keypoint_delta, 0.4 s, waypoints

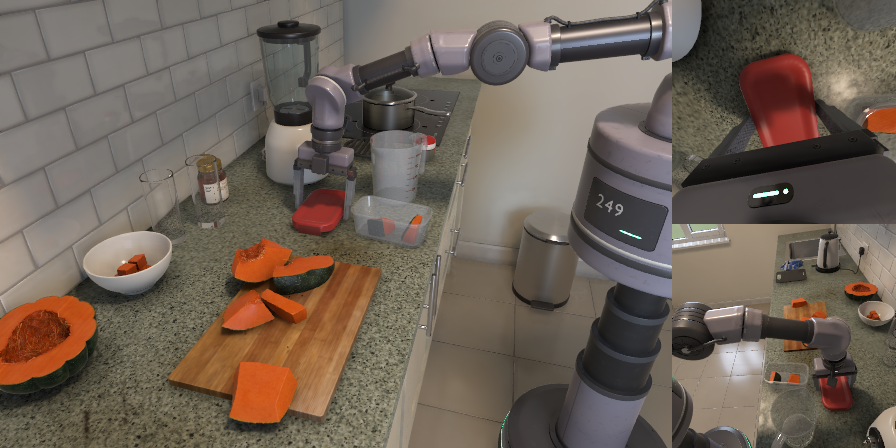R -44 526 975, -9 100 -1, 95 8 -31, 103. Camera 547, -1 50 86, 100 3 0

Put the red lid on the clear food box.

R500500500512501496488499504
